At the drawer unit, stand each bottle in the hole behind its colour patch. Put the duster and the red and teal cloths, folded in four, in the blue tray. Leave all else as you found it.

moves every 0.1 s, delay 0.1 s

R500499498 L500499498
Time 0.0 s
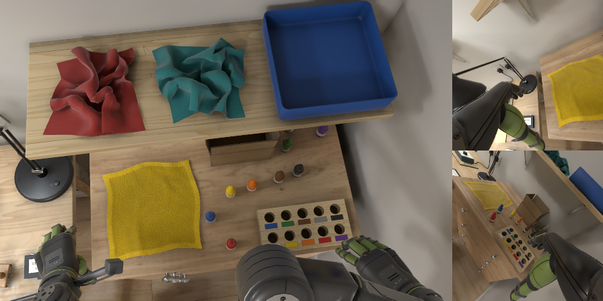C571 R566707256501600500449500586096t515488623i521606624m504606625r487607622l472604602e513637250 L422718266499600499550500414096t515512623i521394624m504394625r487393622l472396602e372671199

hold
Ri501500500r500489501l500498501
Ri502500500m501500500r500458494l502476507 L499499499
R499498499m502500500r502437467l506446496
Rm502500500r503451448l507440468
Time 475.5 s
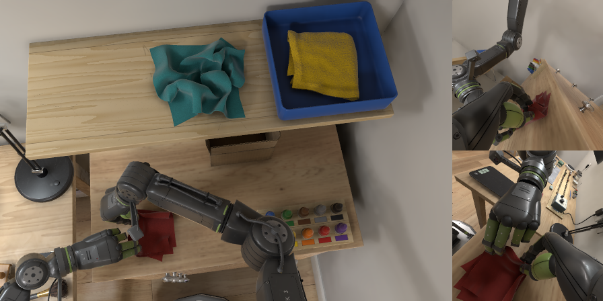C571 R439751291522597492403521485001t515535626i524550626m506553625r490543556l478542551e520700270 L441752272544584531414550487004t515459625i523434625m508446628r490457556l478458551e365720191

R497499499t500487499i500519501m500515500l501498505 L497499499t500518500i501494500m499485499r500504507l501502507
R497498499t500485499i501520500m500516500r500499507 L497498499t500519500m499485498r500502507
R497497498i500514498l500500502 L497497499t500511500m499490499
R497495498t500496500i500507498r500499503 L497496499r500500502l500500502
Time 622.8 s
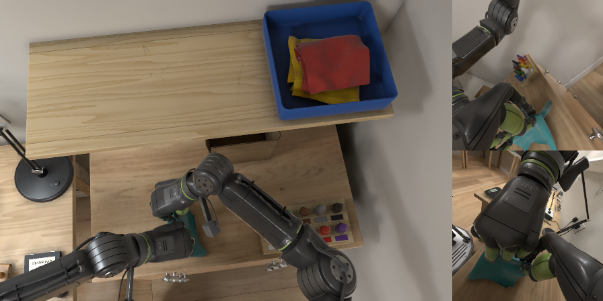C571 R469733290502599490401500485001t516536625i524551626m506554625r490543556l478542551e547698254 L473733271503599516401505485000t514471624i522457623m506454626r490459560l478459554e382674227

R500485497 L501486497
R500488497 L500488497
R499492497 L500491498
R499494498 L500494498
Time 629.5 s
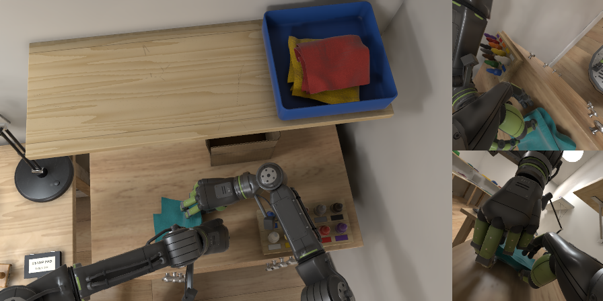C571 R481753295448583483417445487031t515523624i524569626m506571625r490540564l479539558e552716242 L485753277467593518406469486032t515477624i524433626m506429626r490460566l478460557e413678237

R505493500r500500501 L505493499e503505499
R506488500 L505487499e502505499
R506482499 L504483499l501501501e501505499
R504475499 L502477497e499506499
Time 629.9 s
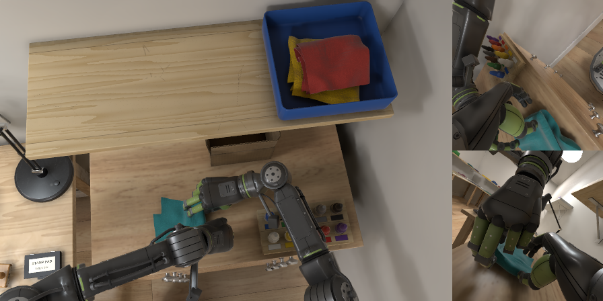C571 R483751296448583483417445488036t515521624i524572625m506572625r490540566l479539560e554715242 L488751277467593518406469486035t515478625i524428625m506428625r490460566l478460558e414680237

R503472499500500499500 L498472495e494506498
R501478498501500496500 L491475493501500497500e485505497
R500486498501501493500 L485480493502499495500e476499496
R498492498501502491500 L479487493502498493500
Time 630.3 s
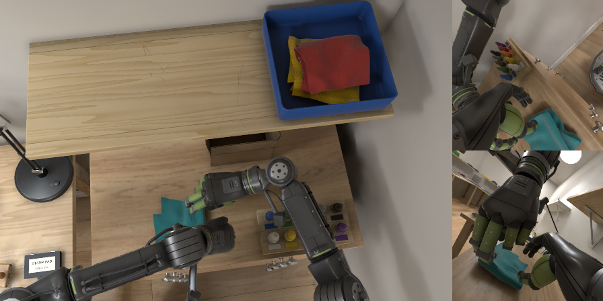C571 R485741296450585483416448487036t515521624i524572625m506572625r490540566l479539560e558712242 L488740275469593519405471486035t515478625i524428625m506428625r490460566l479461559e410682236

R498494498502502490500 L476491493502498491500
R498495498502501489500 L475493492502499490500
R498495498502501489500 L475492492502499490500
R499495498502502490500 L475493492502498490500
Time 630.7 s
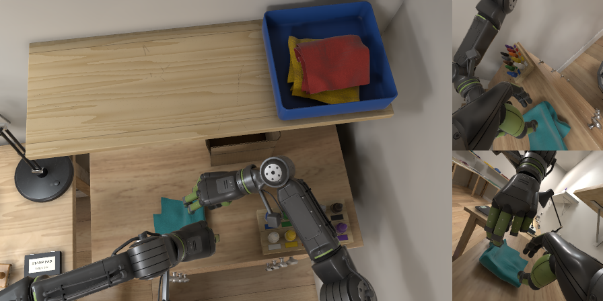C571 R485739296463592486409461488036t515521624i524572625m506572625r490540566l479539560e560709244 L479736273480596521403483483035t515478625i524428625m506428625r490460566l479461559e395683232

R499496497502502490500 L475493492502498490500
R498496497502501490500 L476493492502499491500
R498496498502501491500 L478494493502499491500
R499497499502501492500 L481495494502499493500
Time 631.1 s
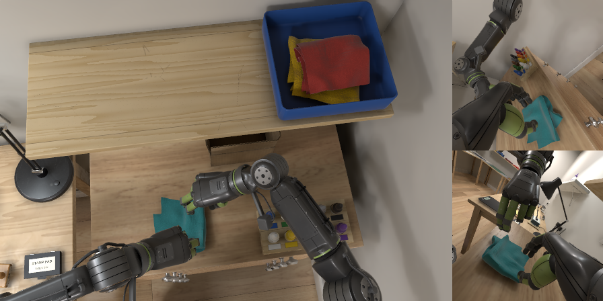C571 R485738295477597490404476489036t515521624i524572625m506572625r490540566l479539560e561706245 L469734270494597524402498480035t515478625i524428625m506428625r490460566l479461559e380687223

R499497499501501494500 L485496495501499495500
R499497498501501496500 L490497497501499496500
R499498498501500498500 L494498498
L497499498500500499500
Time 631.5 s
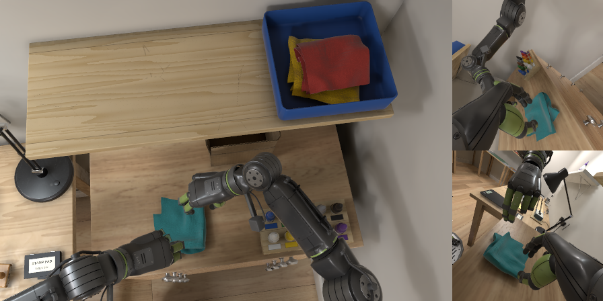C571 R485737295486599492402485491036t515521624i524572625m506572625r490540566l479539560e561704247 L463732268502597526403508479035t515478625i524428625m506428625r490460566l479461559e372688216

R500499499500500499500
hold
hold
R498499499499502500500t500494500i500507500m500506500 L499498499
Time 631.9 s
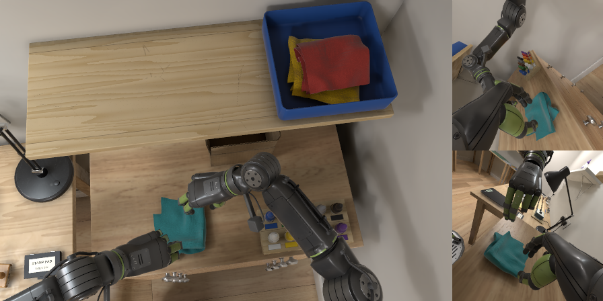C571 R485737295487599492401487490036t515521624i524572625m506572625r490540566l479539560e561703247 L462732268503597526403509479035t515478625i524428625m506428625r490460566l479461559e371689215

R497499499499504500500e500497502 L497498498500499500500
R495500498498506499500m500505500 L494497497
R494500499497509498500 L492497496500498499500
R492500499496512497500 L490496495501497499500
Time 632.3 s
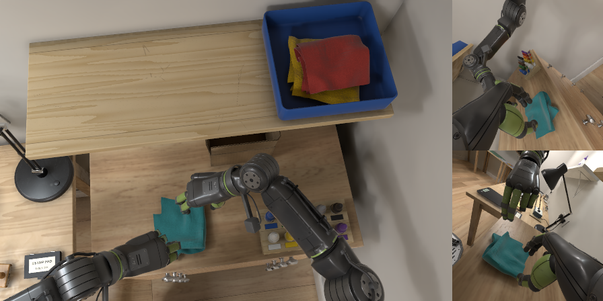C571 R484737295488599491401487496048t515516624i524579625m506578625r490540566l479539560e561703247 L461732268503597526403509478035t515478625i524428625m506428625r490460566l479461559e370688214

R490500499495514497500 L488496494
R489500499495515496500 L487496494500498500500
R489501499495516496500 L486496495500497500500
R489501499495516496500 L486495495500497499500
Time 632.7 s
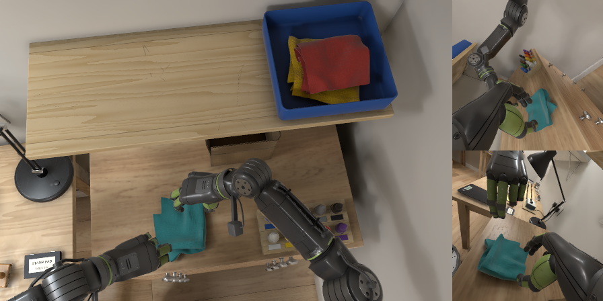C571 R480738295490598486402493517048t515515624i524579625m506579625r490540566l479539560e560703247 L456730266503596527404510475035t515478625i524428625m506428625r490460566l479461559e366688210

R489500499495516497500 L487495494501497499500
R489500500495516497500 L487495494501497500500e490494490
R490501500494517496500 L487495494500497500500
R490501500494516496500 L487495495500497499500
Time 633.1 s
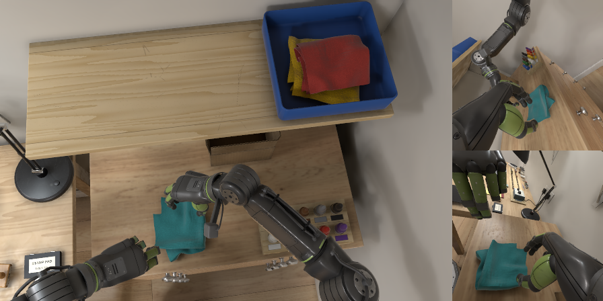C571 R476739295492598480408500540048t515515624i524579625m506579625r490540566l479539560e559703248 L450729264502596528405511470035t515478625i524428625m506428625r490460566l479461559e362686205

R490501499495516496500 L487495495500497499500
R490501499495516496500 L487496494500497500500
R490501500495516496500 L487496494501497500500
R489502500494516497500 L487495495501497500500
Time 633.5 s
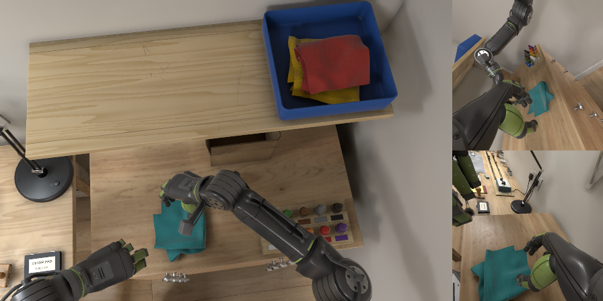C571 R471740295492596473421510561048t515515624i524579625m506579625r490540566l479539560e555703250 L444727262502596528407512466035t515478625i524428625m506428625r490460566l479461559e358685200

R489505500494516497500 L487495495500497499500
R489510501493515498500 L487495495500497499500
R489514502492515498500 L487496494500497500500
R490515502492514498500 L488496494500497500500
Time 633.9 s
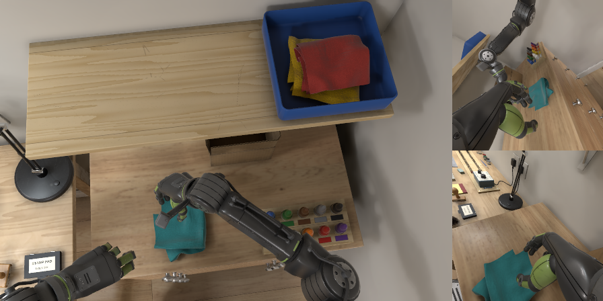C571 R466742296489593466438520576048t515515624i524579625m506579625r490540566l479539560e550703251 L439725260502596529409513462035t515478625i524428625m506428625r490460566l479461559e354683195

R491514503493513499500 L489496495
R493515502495510500500 L492496496500498500500
R496515501497506500500e493503500 L494497497501498500500
R499513500499503500500 L496498497
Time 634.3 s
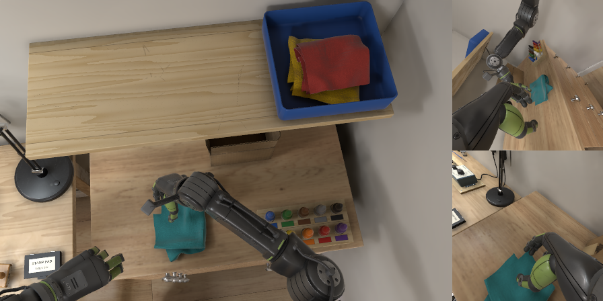C571 R462749297484590459454530583048t515515624i524579625m506579625r490540566l479539560e543706251 L434724258501596529410513458035t515478625i524428625m506428625r490460566l479461559e352682190

R500509499 L497498498500499500500
R501505499
hold
hold
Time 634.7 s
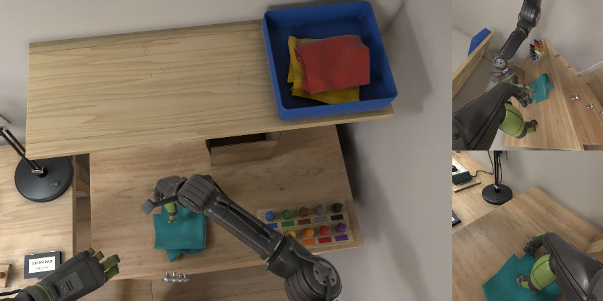C571 R461754297483589458456531584048t515515624i524579625m506579625r490540566l479539560e543707251 L432723258501596529411514457035t515478625i524428625m506428625r490460566l479461559e351682188

L501499499
hold
hold
L502499499
R502499499
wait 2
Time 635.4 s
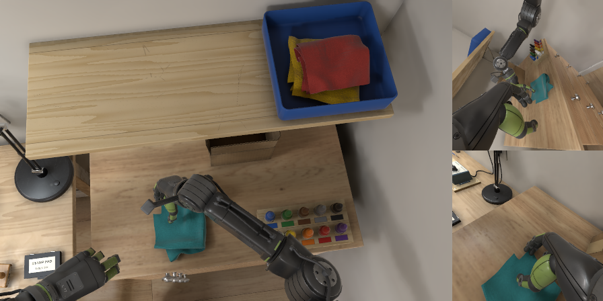C571 R461754297483589458456531584048t515515624i524579625m506579625r490540566l479539560e543707251 L432723258501596529411514457035t515478625i524428625m506428625r490460566l479461559e351682188

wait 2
R501500499
hold
R501500499
R500500499
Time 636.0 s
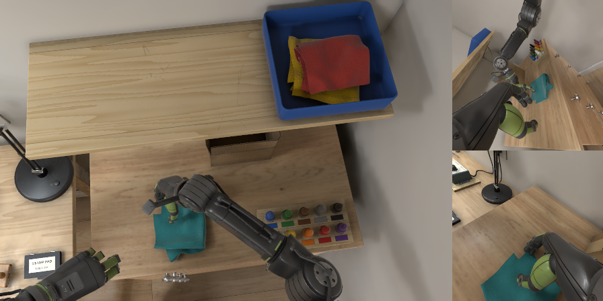C571 R462754297483589458456531584048t515515624i524579625m506579625r490540566l479539560e543707251 L432723258501596529411514457035t515478625i524428625m506428625r490460566l479461559e351682188

R500501499
hold
R501500499
R501500499
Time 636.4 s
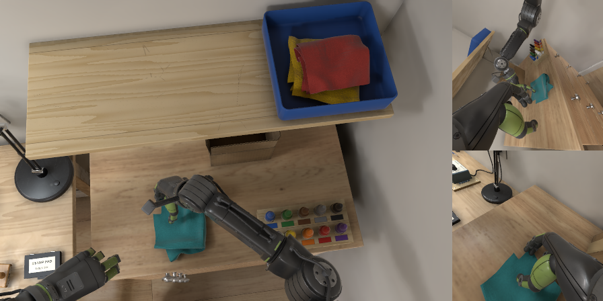C571 R462755297483589458456531584048t515515624i524579625m506579625r490540566l479539560e543707251 L432723258501596529411514457035t515478625i524428625m506428625r490460566l479461559e351682188

hold
hold
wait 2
R501500499
hold
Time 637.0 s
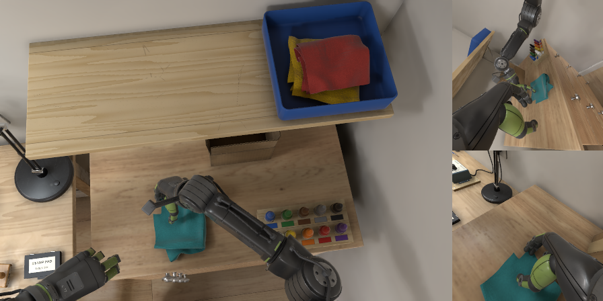C571 R462755297483589458456531584048t515515624i524579625m506579625r490540566l479539560e543707251 L432723258501596529411514457035t515478625i524428625m506428625r490460566l479461559e351682188

R501500499
R501501499
hold
R500500498
R498500496m500501501
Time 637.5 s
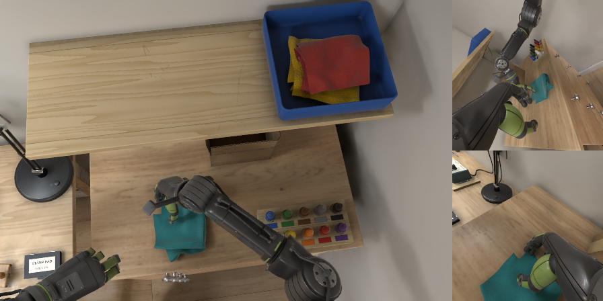C571 R462756297482589459456530584048t515515624i524579625m506578625r490540566l479539560e543708250 L432723258501596529411514457035t515478625i524428625m506428625r490460566l479461559e351682188

R497500494
R497500494
R497500494m500502501
R497500494
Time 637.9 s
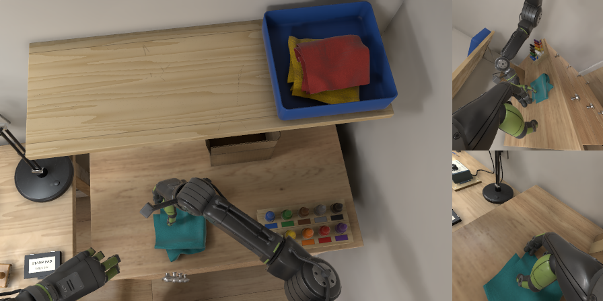C571 R460756296482589459456530584048t515515624i524579625m506578625r490540566l479539560e543708250 L432723258501596529411514457035t515478625i524428625m506428625r490460566l479461559e351682188

R497500494m500503501
R496501494
R496500493
R497500493m500503501
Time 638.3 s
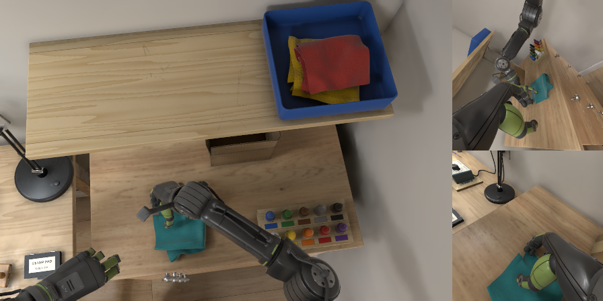C571 R459756294482589459456530584048t515515624i524579625m506578625r490540566l479539560e542709250 L432723258501596529411514457035t515478625i524428625m506428625r490460566l479461559e351682188

R497501494m500503501
R497501494
R498500495
hold
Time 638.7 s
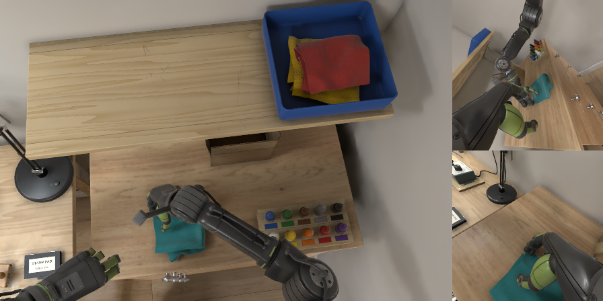C571 R457756292482589459456530584049t515515624i524579625m506579625r490540566l479539560e542709250 L432723258501596529411514457035t515478625i524428625m506428625r490460566l479461559e351682188

hold
R500501498
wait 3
R501494498
R501488496
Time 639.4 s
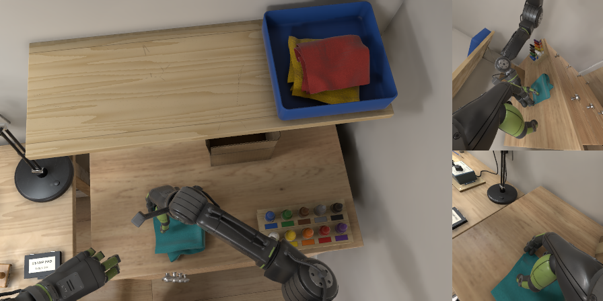C571 R457755291482589459456530584049t515515624i524579625m506579625r490540566l479539560e541709250 L432723258501596529411514457035t515478625i524428625m506428625r490460566l479461559e351682188

R503482491
R505480485m500499499
R508483476502498500500m500498499
R509490470504495499500
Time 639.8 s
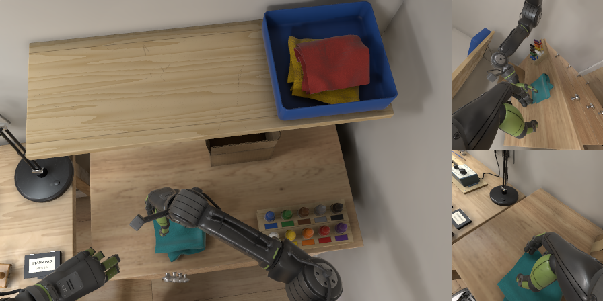C571 R457749288483589459456531584050t515515624i524579625m506581626r490540566l479539560e544708250 L432723258501596529411514457035t515478625i524428625m506428625r490460566l479461559e351682188

R506496475507491499500
R502499484509488499500
R501500489511486499500
R501501490511485499500
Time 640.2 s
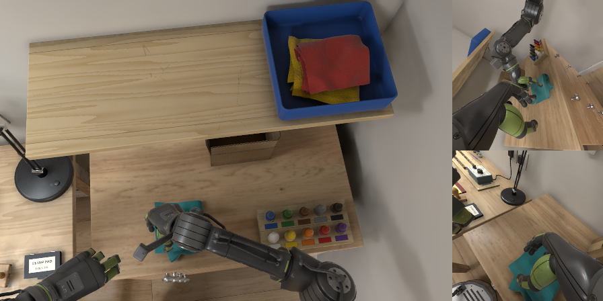C571 R460747278488593466446523581049t515515624i524579625m506579625r490540566l479539560e550709248 L432723258501596529411514457035t515478625i524428625m506428625r490460566l479461559e351682188

R501501489512485499500
R502501488512486500500
R502500489511487500500
R501500490510488499500
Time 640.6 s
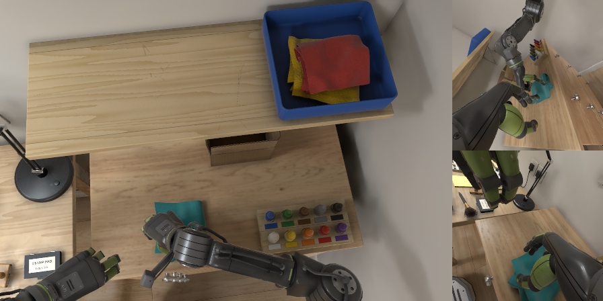C571 R460748274495598482430510570049t515515624i524579625m506579625r490540566l479539560e554709247 L432723258501596529411514457035t515478625i524428625m506428625r490460566l479461559e351682188

R501500492508490499500
R501500493507492500500
R501500495505494500500
R501500496503496500500
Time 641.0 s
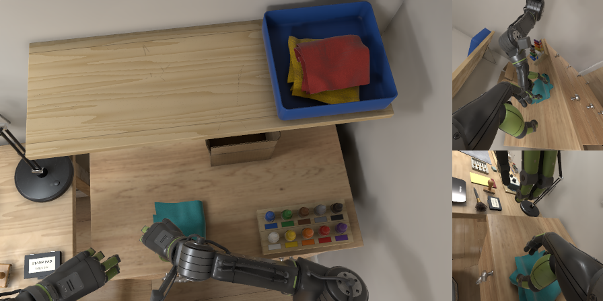C571 R461748272498600494420502559049t515515624i524579625m506579625r490540566l479539560e556709246 L432723258501596529411514457035t515478625i524428625m506428625r490460566l479461559e351682188

hold
hold
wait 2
R501500500
R501503500500501500500
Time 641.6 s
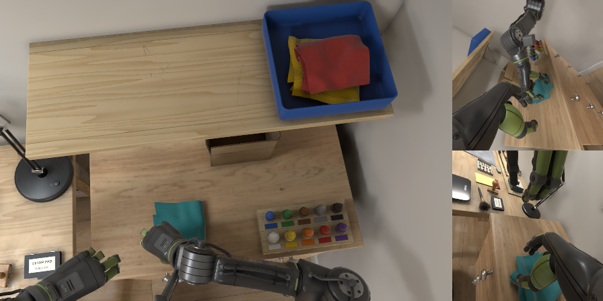C571 R461749271498600497418500557049t515515624i524579625m506579625r490540566l479539560e557709245 L432723258501596529411514457035t515478625i524428625m506428625r490460566l479461559e351682188

R501506501500502500500
R500508501500503500500
R500510501500503500500
R500512501501503500500
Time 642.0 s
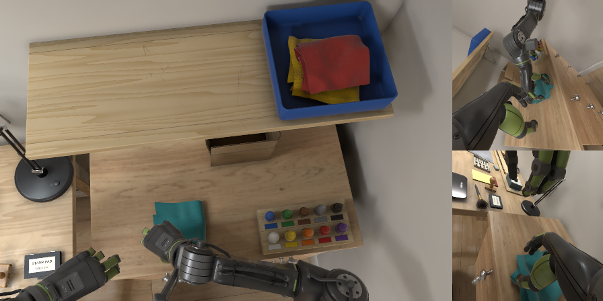C571 R461752272498600497419501559049t515515624i524579625m506579625r490540566l479539560e557710245 L432723258501596529411514457035t515478625i524428625m506428625r490460566l479461559e351682188

R500511501
R501509500e500500500
R501506499e500499501
R501503500
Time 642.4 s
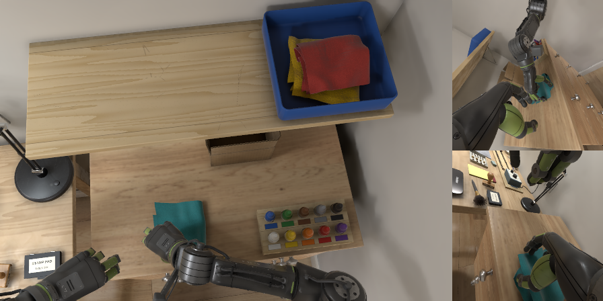C571 R461757272499600497421500561049t515515624i524579625m506579625r490540566l479539560e556712244 L432723258501596529411514457035t515478625i524428625m506428625r490460566l479461559e351682188

R500501499
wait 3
R501500499t501500500
hold
R501501499
R501501499
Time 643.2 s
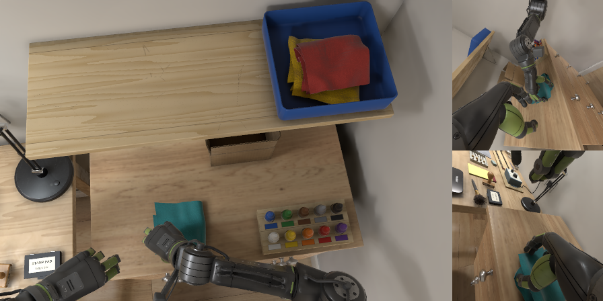C571 R461758272498600497421500561049t515515624i524579625m506579625r490540566l479539560e556712243 L432723258501596529411514457035t515478625i524428625m506428625r490460566l479461559e351682188

R501501499
hold
R501501499t500499501
R501501499
hold
R501501499t499499500
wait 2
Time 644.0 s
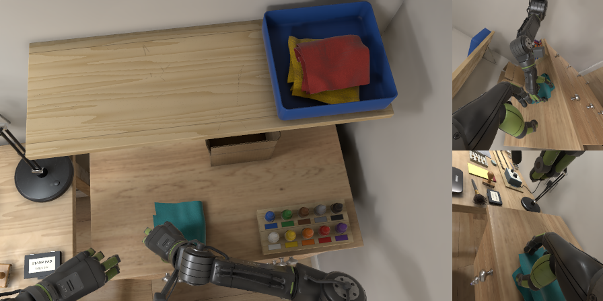C571 R461758272498600498421500561049t515515625i524579625m506579625r490540566l479539560e556712243 L432723258501596529411514457035t515478625i524428625m506428625r490460566l479461559e351682188

R500501499t499512499i500488500m500489500
R499501497500502500500
R499501496500503500500t500512500i500488500m500488500
R499501496499503501500t501502500i500499500m500499500
R498501497499503501500t502508498i499497499m500497499r500500498l500501498
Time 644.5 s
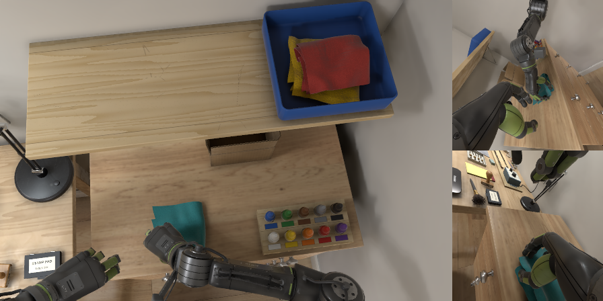C571 R460758272498600498422500563027t514525624i524567625m506568625r490540566l479539560e555713243 L432723258501596529411514457035t515478625i524428625m506428625r490460566l479461559e351682188

R497501496500503500500t502514496i499493498m500494498r500500497l501500497
R497500496500503500500r500500497l501500497
R498500496500503500500r500500497l501500497
R498500496500503500500t500504500i500497500m500497500r500500497
